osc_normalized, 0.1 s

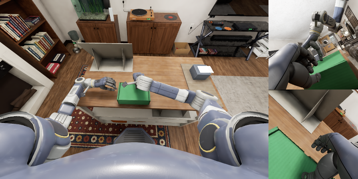R 469 -11 920, 13 3 -99, 98 17 13, 67, tips 16 7 124, 22 89 126, 4 89 125, -13 90 121, -28 91 109. L 420 150 918, -10 -80 -59, -8 60 -80, 11, tips 15 -30 125, 21 -63 125, 4 -49 119, -11 -51 117, -28 -66 109. Base. Head 0 60. Camera 74 2 1483, 51 0 -86, 0 -100 0

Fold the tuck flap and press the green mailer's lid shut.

[-0.008, -0.057, 0.058, -0.004, 0.043, -0.001, -0.44, 0.000, 0.000, 0.000, 0.000, 0.000, 0.000, 0.000, 0.000, 0.000, 0.000, 0.000, 0.000, 0.000, 0.000, 0.000, -0.035, 0.120, 0.029, 0.092, 0.018, 0.029, 0.64, 0.000, 0.000, 0.000, 0.000, 0.000, 0.000, 0.001, -0.024, 0.008, -0.002, -0.015, 0.005, 0.000, 0.000, 0.000, 0.000, 0.000, 0.000, 0.000, 0.000]
